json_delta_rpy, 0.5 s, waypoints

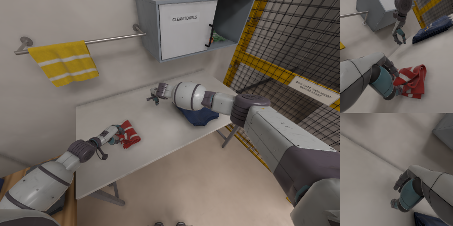R 833 113 110, 16 6 -99, 91 37 17, 32, tips 21 32 153, 30 84 155, 6 84 155. L 537 330 63, 35 -11 -93, -89 28 -37, 35, tips 21 -29 153, 30 -85 156, 6 -84 155. Base. Head 0 48. Camera 117 0 760, 67 0 -74, 0 -100 0

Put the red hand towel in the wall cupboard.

{"right": {"position": {"x": -0.1, "y": 0.4, "z": 0.3}, "thumb": {"thumb_x": -0.2, "thumb_y": -0.7, "thumb_z": 0.3}, "index": {"index_x": 0.0, "index_y": 0.2, "index_z": 0.0}, "middle": {"middle_x": 0.0, "middle_y": 0.2, "middle_z": 0.1}}, "left": {"position": {"x": 8.0, "y": -2.8, "z": 6.4}, "grip": 0.51, "thumb": {"thumb_x": 0.1, "thumb_y": 12.3, "thumb_z": -0.2}, "index": {"index_x": -0.1, "index_y": -13.7, "index_z": -1.2}, "middle": {"middle_x": 0.2, "middle_y": -14.6, "middle_z": -0.9}}}
